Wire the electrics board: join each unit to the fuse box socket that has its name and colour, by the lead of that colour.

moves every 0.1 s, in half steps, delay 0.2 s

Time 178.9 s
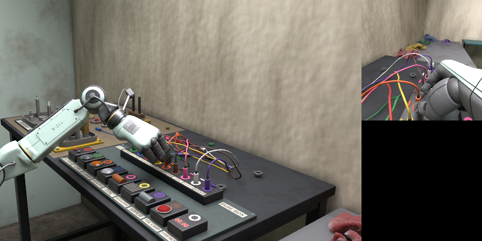C516 R489604512550582528561490421000t518542648i522569650m508553578r487551569e372604482

R506506501t501512496i502488496
R504506497t501514495i502487495r500501499
R500508496t501515495i502485495
R497508496i502486495
R497508501
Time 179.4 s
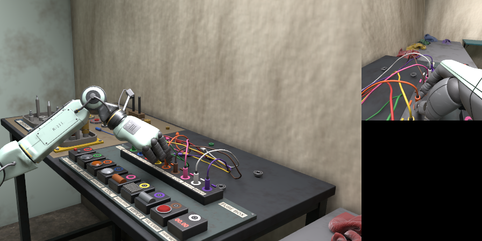C516 R490605512550582528561490421000t518543648i522568650m508554576r487551568e372604483

R501512503
R502512501
R502512501
hold
hold
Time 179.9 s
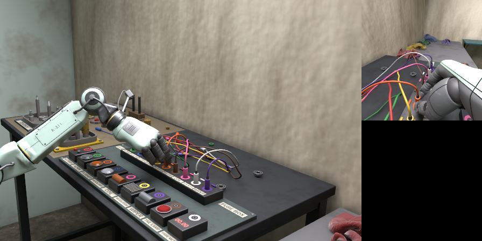C516 R489605512550582528561490421000t518543648i522568650m508554576r487552568e371604482

hold
R502506501496500507500t501511497i501489497
R502502501493502514500t500504499i500496499
R505498503487502525500t500499500i501500500
R507496504484502532500i500501500
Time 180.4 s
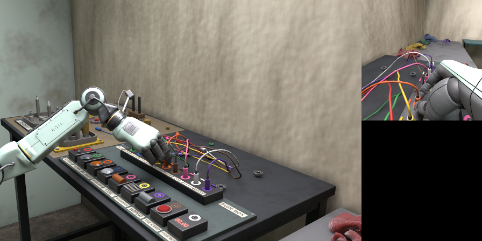C516 R489605512549583528561490421000t518543648i522568650m508554576r487552568e373604483

R509490504482502536500t500499500
R506484505483502534500i499501500
R503488504489502521500t500497500i500503500
R502494501t500496500i500504500
Ri500504500m500499502r500499502
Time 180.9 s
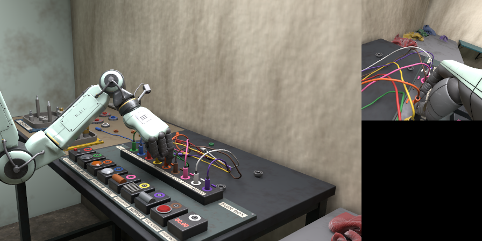C516 R490604512525596515561496421002t518541648i522570651m508554576r487552568e391600493

Rt501499500m500501505r500498506
R502498501t502502500i500497500m500499513r500497512
R505486507t502505500i500494500
R508472511i500494500r500499506
R504478509t500504500i500494499
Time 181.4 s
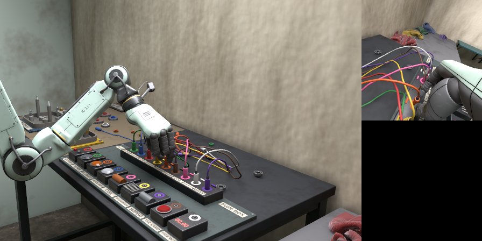C516 R490603512522597513561497421007t518538648i522574651m508554582r487550574e394599494

R501494503t500504500i501494500
R500502500i501495500
Rt500504500i501494499
R497508496t500501500i500496499
R496514494t500507498i501491497m500499499r500500498
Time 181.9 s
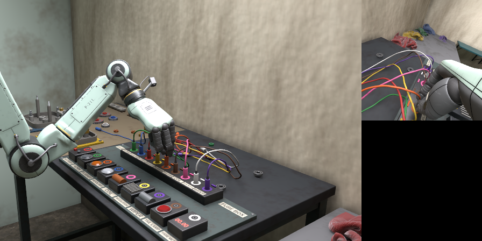C516 R491599514522597513561497421000t519544649i522565651m508553589r487549580e397598496

R495522493t501513496i502485495m500499496r500500496
R496526494t502517494i503482493
R497532496m500500496r500500496
R500532500m500500496r500500497
R497530501i503483494m500500496r500500497
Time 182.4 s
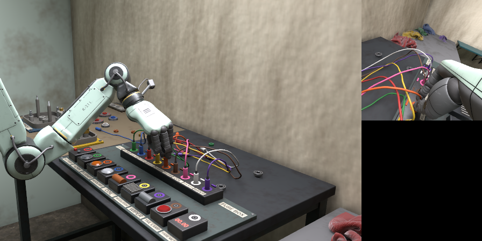C516 R490601513523597513561497421000t519544649i522563651m508552586r487549576e394599494

R497530501m500500496r500500497
hold
Rm500500496r500501497
R497528501t501516495r500501497
R497520501502500501500t500511497i501490496m500500501r500500501
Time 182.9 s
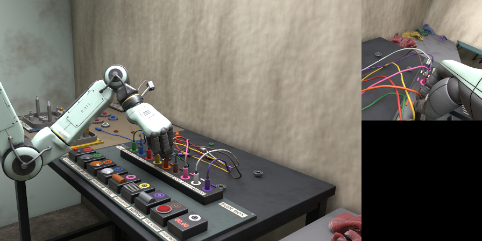C516 R490602512524596513561496421000t520544648i523563651m508552580r487549572e394599494

R497512501506500496500t500500499i500503499m500500507r500499506
R496506500508500493500t499493500i498512500m500499509r500499507
R495498497507500490500t500492500i498516500m500500508r500499507
R488484492t499492501i498513499m499501505r500500505
R479468487t500497500i500504499
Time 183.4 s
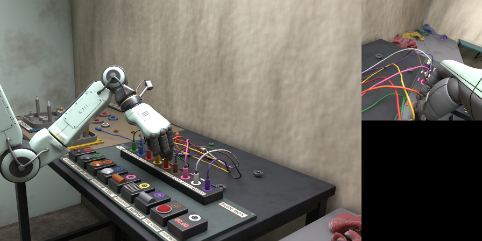C516 R490602513527595517560497420000t520543648i522567650m508552584r487548575e391600492

R473458482i500499500
R471456481t500501500
R481472488i500498500
hold
Ri500499500
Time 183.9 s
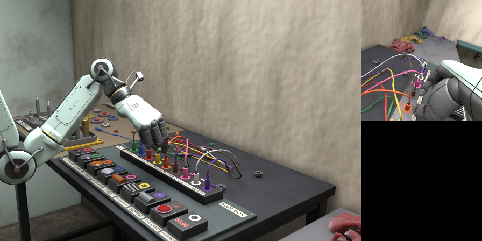C516 R485593509530593519560497420010t519536648i521577650m508553589r487548580e390601491

hold
hold
hold
Rt500499500i499502500
Rt500488502i499514502
Rt499471503i498532502
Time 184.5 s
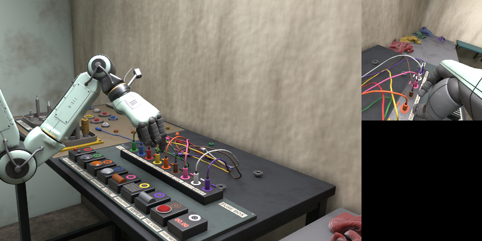C516 R484592508530594519560497420009t519537649i521576650m507553589r487548580e390601492

Rt500462501i499537500
Rt501463497i500534496
hold
hold
Rt500496499
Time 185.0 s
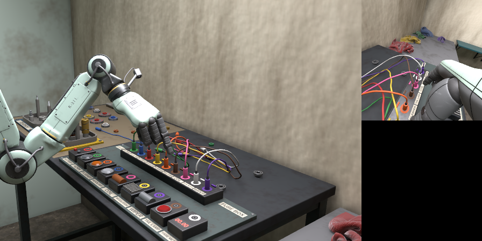C516 R484592509530594519560497420074t520494649i519620650m507553589r487548580e390601492

hold
hold
R503490526t500503501i500496501
R508480555t500507501i500493501
R513476581t500510501i500491500
R515476595t500510500i500493499
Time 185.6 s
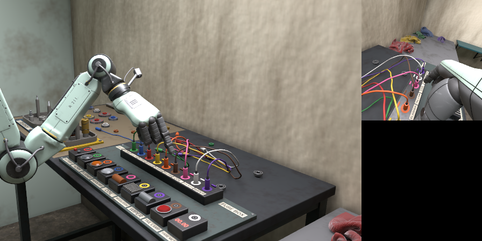C516 R484591511530594519560497420081t520487648i520622650m507553589r487548580e391600493

R514480601t500510500
R515484604t500510500i500495499
R517490605t500511500i500493500
R516494606500496500500t500510496i500490495
R516498602500488500500t500511489i500490490
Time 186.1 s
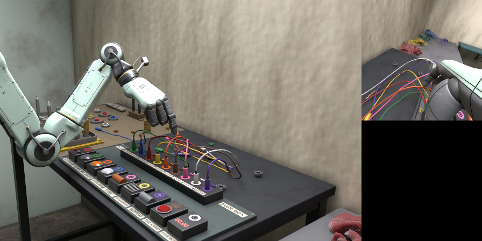C516 R488586536530594518560497420058t520503649i520608650m507553589r487548580e401594508

R516498598497478501500t501510484i501490485
R514500592496470503500i502491485
R515500590496464504500t502506490i502491491
R515504590496462504500t501507495i501491496
R517510591496462503500t501510497i501494499
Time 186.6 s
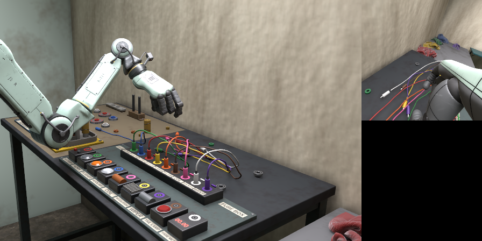C516 R492585564526595519571495430032t521520634i521591634m507553589r487548580e407586522

R516522589496462503500t500509499i501495500
R515534586498462504500i500495500
R515550581499462502500t500501500i500495500
R514564574499462502500t501500500i500497500
R513574567500462504500t500501500
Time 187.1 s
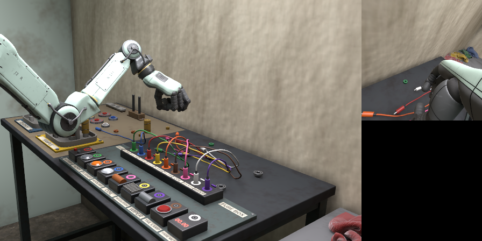C516 R496590590514597521591496459016t522532629i523581631m507553589r487548580e410580530

R511580557502464505500
R509580540503472504500t500501499i501497499r500500499
R506572523504480502500t500501500i500499500r499500500
R504542511t500501499i500498499r500500499
R502514501503496499500t500501500i500501500r500500501
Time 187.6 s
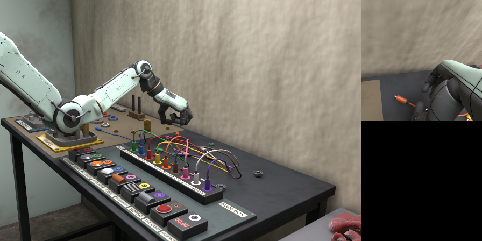C516 R499609607503597522600500490013t522534629i523578631m507553589r487548580e412578531

Ri500501500
hold
hold
Rr500500499
R503506508498500499500
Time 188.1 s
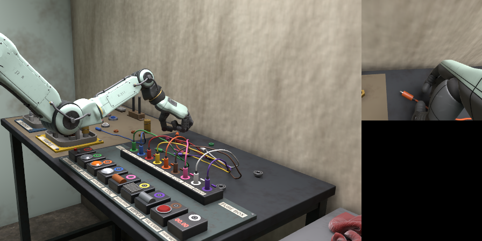C516 R499615609501597524600500495011t522535628i524578630m507553589r487548580e412579530

R507516526494500499500
R508526533493498501500
R505534525495498502500
R503530513
hold
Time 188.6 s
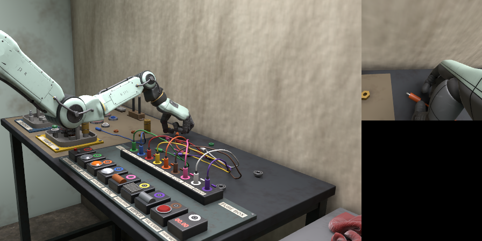C516 R500619614501598520600500496011t522535628i524578630m507553589r487548579e414575534

hold
hold
R500502500498500499500
hold
hold
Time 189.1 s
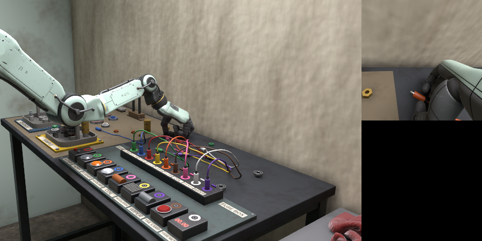C516 R501622615501598519600500496011t522535628i524578630m507553589r487548579e414574535

R500502500t500503500i500497500
R500506500t500505500i500495500
hold
Ri501495500
Ri501495500
hold
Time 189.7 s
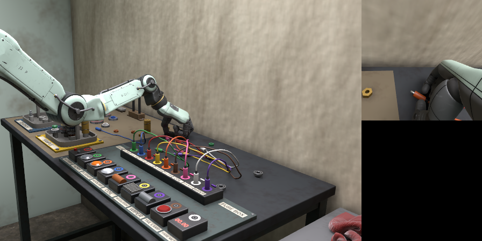C516 R501622615501598519600500496006t523539628i524574630m507553589r487548579e414574535

Rt499501501i500495501
Rt500499501i499500500
Rt500504498i500496497m500500499r500500499
Rt501510495i502491494m501500496r500500496
R501504498t502514493i503486492
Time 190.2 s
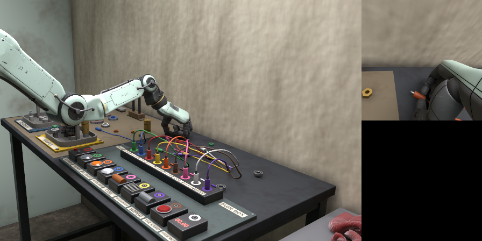C516 R501622615501598519600500496002t522540629i524569631m507553589r487548579e414574535

R501500498m500500496r500500496
R500498500t502514494i502487493m500500496r500500497
R500496500t502513495i501489495m500500496r500500497
R500490500t501508497i500493497m500500496r500501497
R500484500t501505499i501495498m500500496r500501497
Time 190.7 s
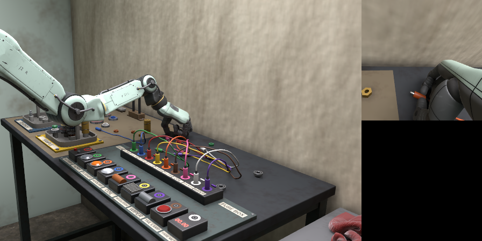C516 R501622614501598519600500496000t522542627i526567629m508553584r487549574e414574535

R500476500t501505498r500501497
R500470500i501494497m500500497r500501497
R500478500m500501497
hold
Rr500502499
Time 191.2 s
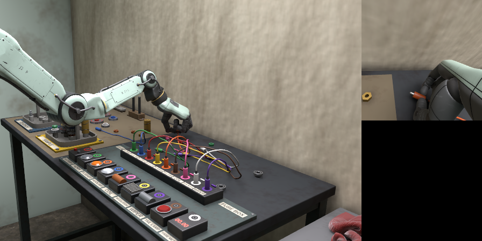C516 R501617614501598519600500496000t522542628i525567630m508553578r487550569e414574535

hold
R500496500
R501474498496494494500
R502448496492486485500
R501432489489482481500
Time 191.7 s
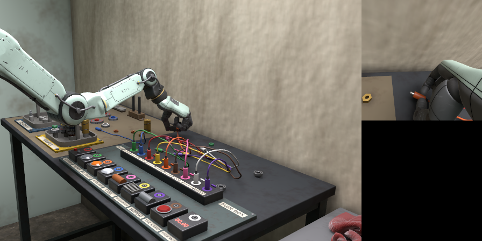C516 R501616614501598519600500496000t522542628i525567630m508554576r487552568e414573535

R501422485487478478500t502507497
R503414481486476475500t502508496i502492495
R500414478486476475500t502510496i502490495
R498420472486476475500t502511495i502489494
R496422469488478476500t502513494i501488493
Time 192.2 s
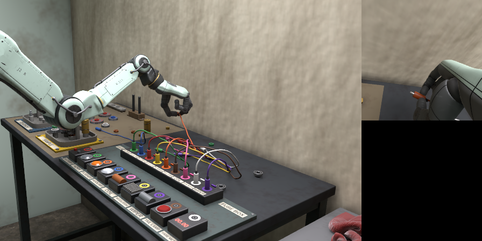C516 R502597611517598510597481515000t522542628i525567630m508554576r487552568e412576534

R488430458487478478500t502514493i501487492
R480438447485476477500
R474454440486476475500t503516493i503485492
R469468437486476475500
R464482433485478477500
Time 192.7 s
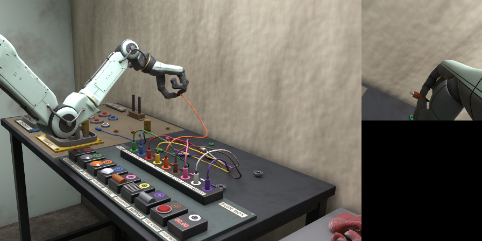C516 R500576600538592504584463540000t522542628i525567630m508554576r487552568e408582528

R461490431487478478500
R461496431487476478500
R461498431486476475500
R458498432486476475500
R458500432485476477500
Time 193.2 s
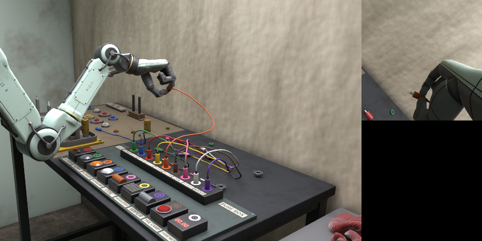C516 R491570582558581504562452562000t522543628i525567631m508554576r487552568e397594511

R459500430487478478500
R457500429487478478500
R456502431485476477500
R457504434485476477500
R457510434488476476500
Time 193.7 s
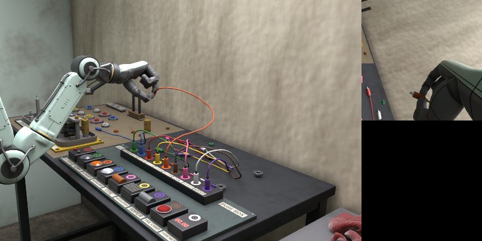C516 R480568563575566509534451580000t522543628i525567631m508554576r487552568e381602491

R455516435487476478500
R456522440487478478500
R459524448488480479500
R462528452489480481500
R463534452488482483500
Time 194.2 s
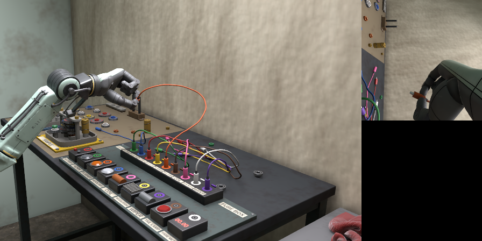C516 R468570545585549520503458591000t522543628i525567631m508554576r487552568e359603476

R464536455488482483500
R463538457489480481500
R463542457489480481500
R463548457488480480500
R465556458488480480500
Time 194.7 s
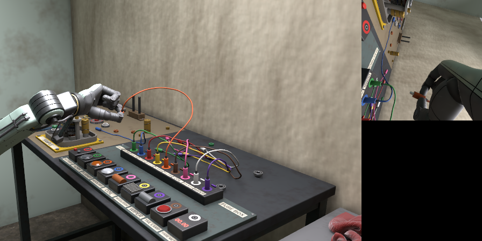C516 R457577533588534532479469593000t522543628i525567631m508554576r487552568e338599477

R470566462488478480500
R479574471486478479500
R489572486490482484500
R499560497494488490500
R504536502
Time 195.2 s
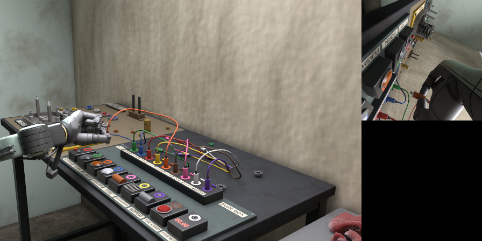C516 R448592523587520546456488589000t522543628i525567631m508554576r487552568e331597489

R502514501t503514493i502486492
Rt503512494i502488493r500500499
Rt502508496i500492495m500501499
Rt502507497i499493496
hold
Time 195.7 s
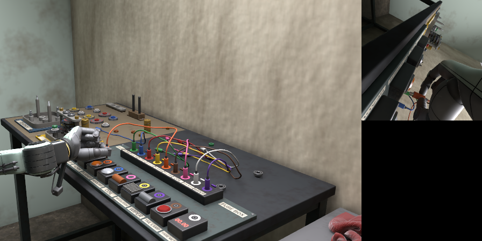C516 R448600523585517550451492587000t523543628i527567631m508554576r487552567e333597489

Rt502507497
hold
hold
hold
hold
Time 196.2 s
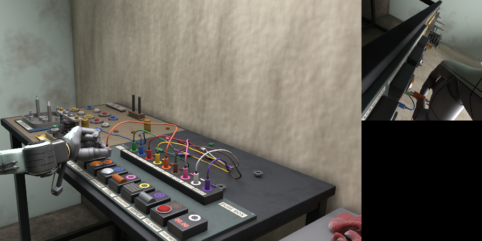C516 R448600523585517550451492587000t523542628i525567631m508555575r487552567e333597489

hold
hold
hold
R500510500496498500500t502509496i502492495m500499501r500500501
R501520498494498499500t502511495i502490494
R503520499496498500500i502489494
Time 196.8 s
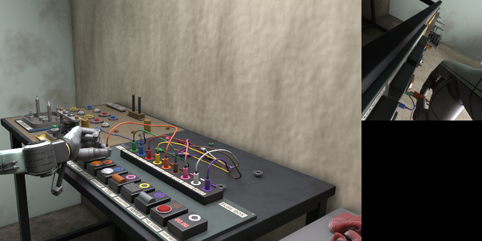C516 R448600523585517550451492587000t523542628i525567631m508555575r487552567e333597489

R501514498t502512495
R499508497
R499508497t503512494i502487493
R499508502t503515492i502485491
R498508504t504517491i503483489
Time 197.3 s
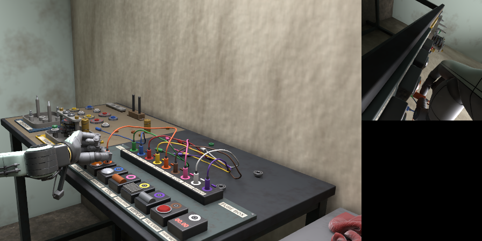C516 R448604523584519551449495586000t522543628i525567631m508554576r487552568e334597489

R501510503t504519490i502481488
R504510500t505521488i503479486
R503510499t505523486i505478485
R501512498
hold
